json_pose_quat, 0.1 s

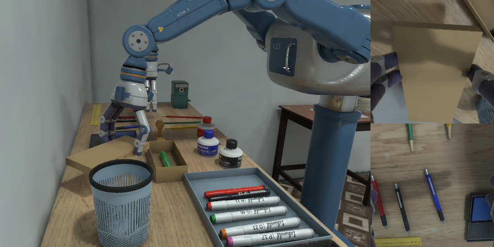R 623 -98 95, 0 -1 -100, 3 100 -1, 126, tips 0 -75 146, 12 74 147, -12 74 147. L 729 253 80, 18 12 -98, -68 73 -4, 74, tips 0 48 146, 12 -43 146, -12 -43 147. Camera 749 893 330, -25 -92 -30, -97 25 4
{"right": {"position": [0.623, -0.098, 0.095], "rotation": [0.002, 0.013, 1.000, -0.007], "gripper": 0.126, "thumb": [0.000, -0.075, 0.146], "index": [0.012, 0.074, 0.147], "middle": [-0.012, 0.074, 0.147]}, "left": {"position": [0.729, 0.253, 0.080], "rotation": [0.104, -0.367, 0.924, 0.022], "gripper": 0.074, "thumb": [0.000, 0.048, 0.146], "index": [0.012, -0.043, 0.146], "middle": [-0.012, -0.043, 0.147]}}

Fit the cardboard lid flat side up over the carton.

{"right": {"rotation": [0.003, 0.013, 1.000, -0.007]}, "left": {"position": [0.722, 0.244, 0.081], "rotation": [0.099, -0.442, 0.891, 0.033], "gripper": 0.060, "thumb": [0.000, 0.031, 0.145], "index": [0.012, -0.030, 0.145], "middle": [-0.012, -0.031, 0.146]}}
